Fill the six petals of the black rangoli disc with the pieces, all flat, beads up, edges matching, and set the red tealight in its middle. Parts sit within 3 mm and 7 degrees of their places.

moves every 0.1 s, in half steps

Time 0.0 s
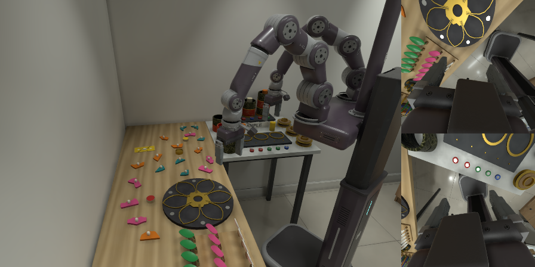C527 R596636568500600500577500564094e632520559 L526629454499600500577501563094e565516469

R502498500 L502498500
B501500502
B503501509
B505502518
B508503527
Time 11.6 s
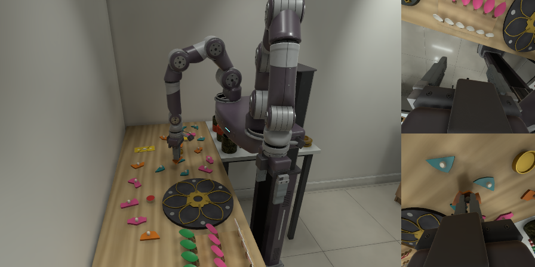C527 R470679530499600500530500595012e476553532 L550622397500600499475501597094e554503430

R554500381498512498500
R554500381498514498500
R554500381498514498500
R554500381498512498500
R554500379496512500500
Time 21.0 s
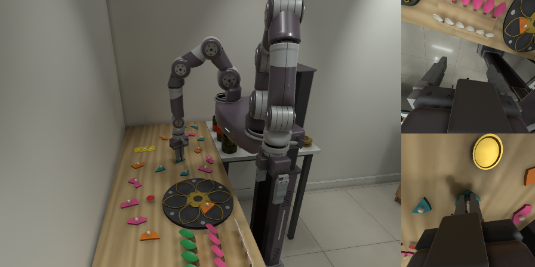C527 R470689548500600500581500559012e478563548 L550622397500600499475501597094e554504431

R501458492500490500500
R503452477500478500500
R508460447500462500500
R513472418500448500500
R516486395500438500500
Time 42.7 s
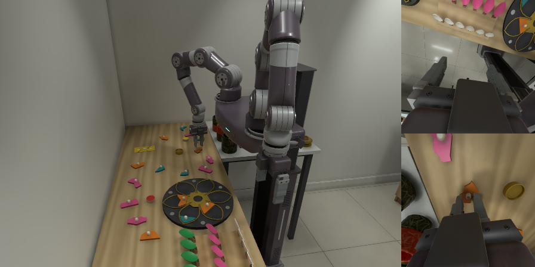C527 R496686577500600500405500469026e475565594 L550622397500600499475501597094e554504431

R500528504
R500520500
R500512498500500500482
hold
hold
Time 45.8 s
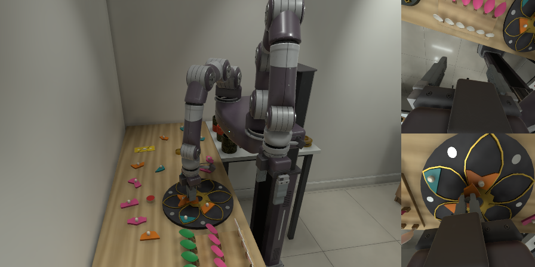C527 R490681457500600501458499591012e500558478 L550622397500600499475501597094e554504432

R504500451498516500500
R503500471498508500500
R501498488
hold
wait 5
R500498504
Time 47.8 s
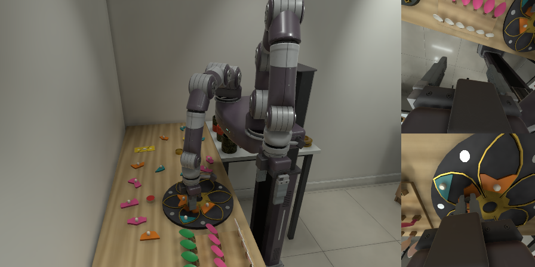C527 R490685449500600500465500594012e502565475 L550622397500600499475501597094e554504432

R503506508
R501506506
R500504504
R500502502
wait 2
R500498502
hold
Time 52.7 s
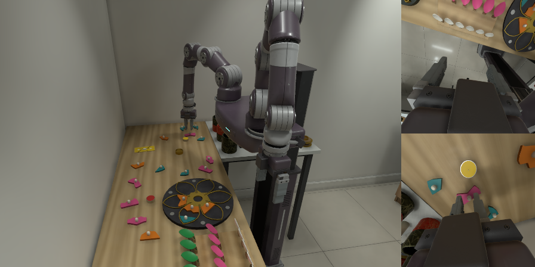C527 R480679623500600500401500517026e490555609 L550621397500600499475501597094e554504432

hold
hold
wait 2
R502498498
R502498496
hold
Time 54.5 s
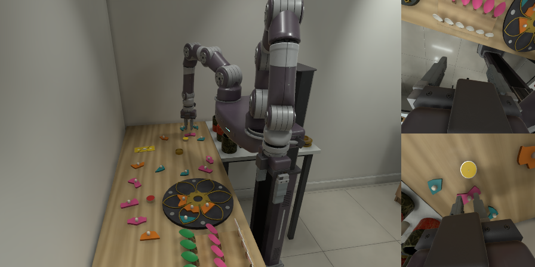C527 R480679623500600500401500517026e490554609 L550621397500600499475501597094e554504432

R504518520
R507528525
R505534526
R504534518
R503530506
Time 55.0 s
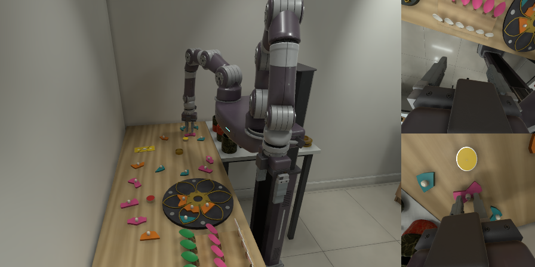C527 R481686629500600500401500517026e492563613 L550621397500600499475501597094e554504432

R500520500
R500512498500500502482
hold
hold
hold
R500498498500500500496
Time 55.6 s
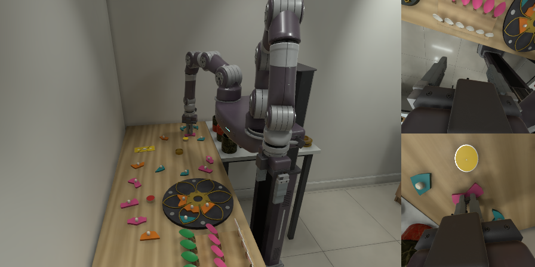C527 R482690629499600500401499517012e492566613 L550622397500600499475501597094e554504432

R500488498
R502474496
R502456486500498500500
R502446468500496500500
R504456433500494498500
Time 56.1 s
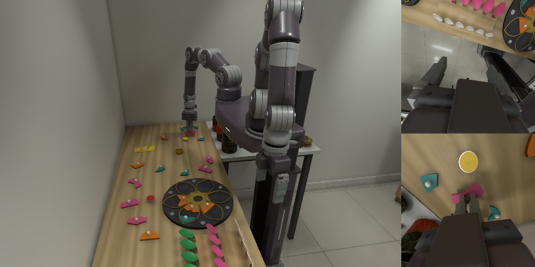C527 R482682626499600500401499515012e491558611 L550621397500600499475501597094e554504432

R507472403500492498500
R507486384500490500500
R508494376500488500500
R507498374498488500500
R509498372498490500500
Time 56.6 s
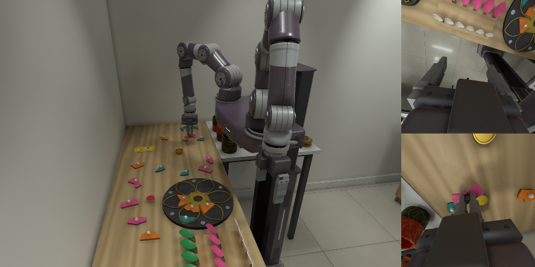C527 R483679596500600501400500506012e481552598 L550621397500600499475501597094e554504432

R509500372498490500500
R509500372498488500500
R509500372498488500500
R509500372498490500500
R509500374498490500500
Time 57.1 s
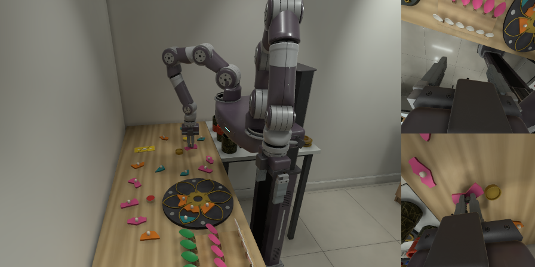C527 R485679565500600501400500497012e464555568 L550622397500600499475501597094e554504432

R511500374498488500500
R516500375498488500500
R520500375498490500500
R522500375498490500500
R526502376498490500500
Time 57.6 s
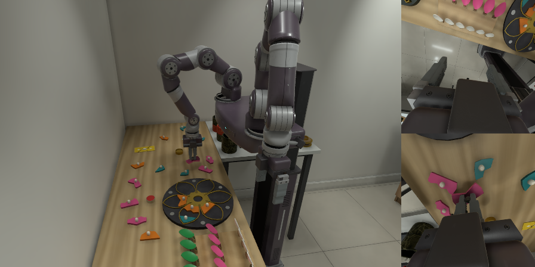C527 R489679528500600501401500486012e468556518 L550622397500600499475501597094e554504432

R530502378496488500500
R532500379496488498500
R532500377498490498500
R532502377498490498500
R532502377498490498500
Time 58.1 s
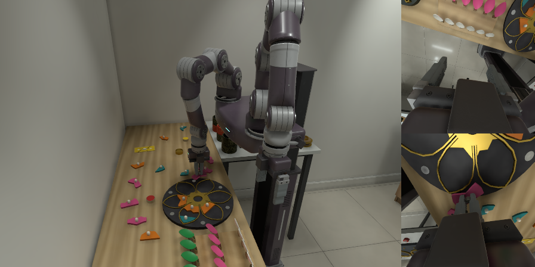C527 R498679495500600501403500477012e493553487 L550622397500600499475501597094e554504432

R534500377498488498500
R534500379498488500500
R532500377498490500500
R530500382498490500500
R527500390498490500500
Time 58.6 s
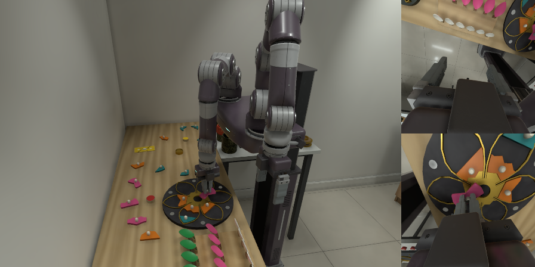C527 R507679463500600501406500467012e511554476 L550622397500600499475501597094e554504432

R526500410498492500500
R520500431
R513498452498496498500
R509498473
R503502488
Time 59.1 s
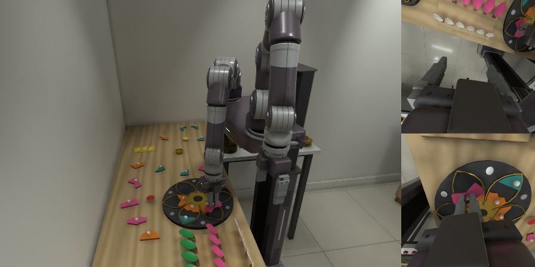C527 R512679446500600500407500462012e517558472 L550622397500600499475501597094e554504432

R500506496
hold
R500502502
hold
R500500502
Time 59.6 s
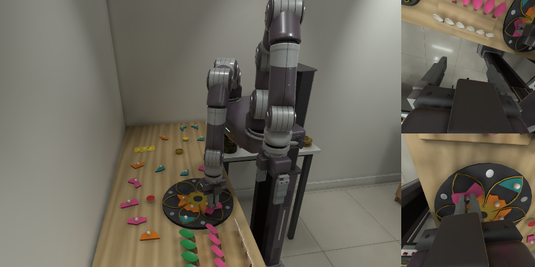C527 R512681446500600500407500462012e517559472 L550622397500600499475500597094e554504432

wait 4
R500500504
hold
R498498504
hold
R500498502
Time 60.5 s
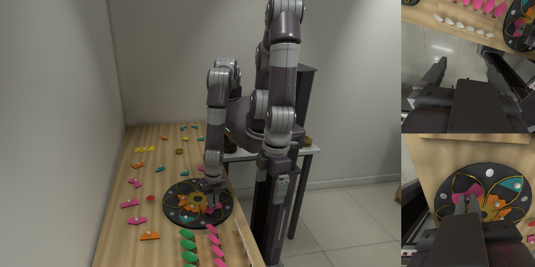C527 R512681446500600500407500462012e517559472 L550622397500600499475501597094e554504432

R500500502
R502506502
R502512502
R500512500
R500512500
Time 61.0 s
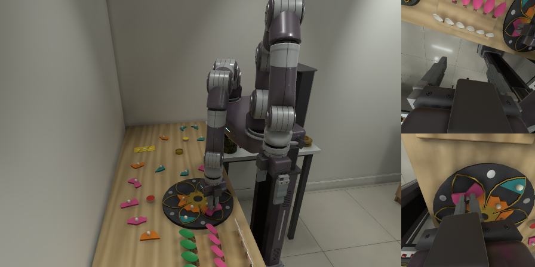C527 R512683446500600500407500462012e517561472 L550622397500600499475501597094e554504432

R500510502
R500508502
R500506502
R500506502
R498506504
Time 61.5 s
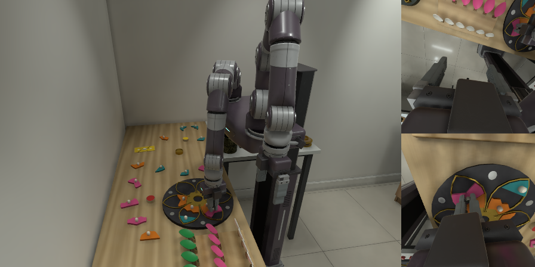C527 R512686446500600500407500462012e517564471 L550622397500600499475501597094e554504432

R498504504
R498504504
R498506504
hold
R500502502
hold
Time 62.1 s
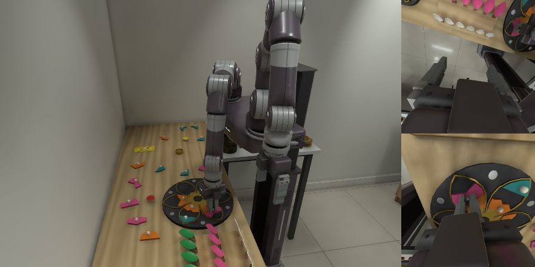C527 R512687446500600500407500462012e517565471 L551622397500600499475501597094e554504432

hold
R500498502
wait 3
R500500502500500500510
R500500502500500500507
hold
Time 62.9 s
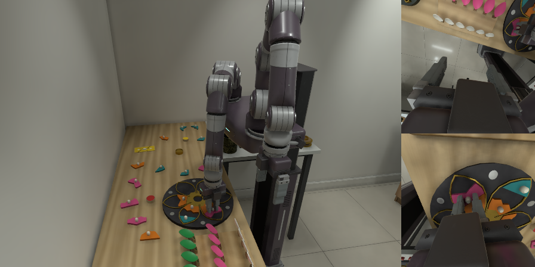C527 R512687446500600500407500462018e517565471 L550622397500600499475501597094e554504432

hold
R500494502
R500482502
R497472510500502500500
R488468532500506500500
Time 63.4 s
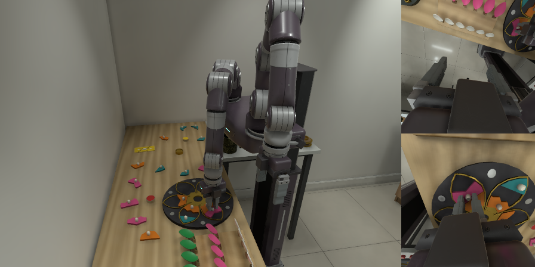C527 R512685447500600500407500462019e517562472 L550622397500600499475500597094e554504432

R475472557500508500500
R462482587500512500500
R452490606502516500507
R449496615502516500500e435484528 Le500500500
R448500619500518500500e423490531 Le500502502
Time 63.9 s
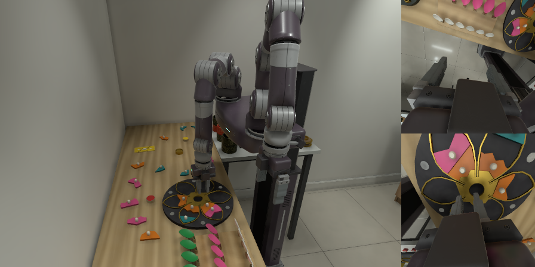C527 R501679470500600500403500474026e504553479 L550622397500600499475501597094e554504432

R448500621500518500500e416496542
R448500621500518500500
R448498621502516502500
R448498621502516502500
R448500621502518502500
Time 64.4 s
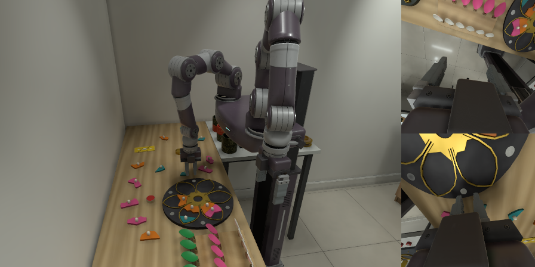C527 R487679501501600499401501490026e480553496 L550622397500600500475500597094e554504432

R448500621500518502500
R448500619500518502500
R448500621502518502500
R448500619502518502500
R448500619502518502500
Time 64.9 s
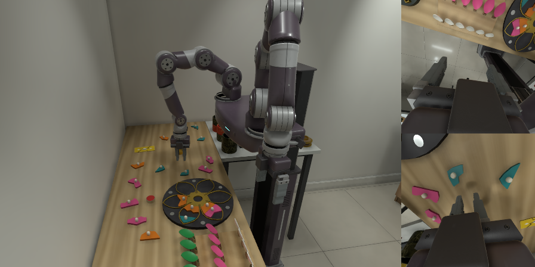C527 R472679533500600499400500506026e462553532 L550622397500600500475500597094e554504432

R448500619502516502500
R448500619502516500500
R446500619502518500500
R446498619502518502500
R446498619502518502500
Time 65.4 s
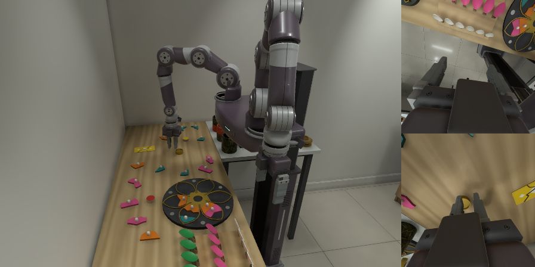C527 R458679565500600499402500522026e461553565 L550622397500600499475500597094e554504432

R444500619502518500500
R443500617500516500500
R443498617500516502500
R447498615502516502500
R454498604502516500500
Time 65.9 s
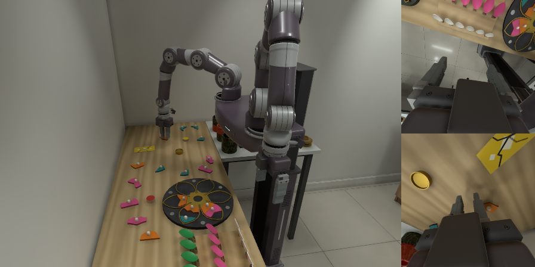C527 R444679596500600499407500537026e466557584 L550621397500600499475501597094e554504432

R462498585502512500500
R471498564502508502500
R481498543502506502500
R489498523
hold
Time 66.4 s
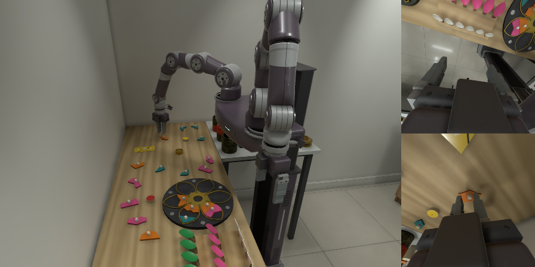C527 R437679612500600500410500544026e468563591 L550621397500600499475501597094e554504432

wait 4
R502498498
hold
R502498498
hold
hold
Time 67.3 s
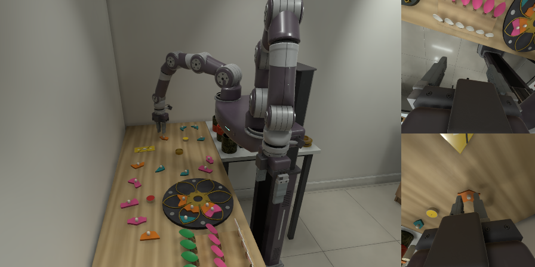C527 R437679611500600500410500544026e468563591 L550622397500600499475501597094e554504432

R507506507
R510518515
R512530517
R510536517
R507534511
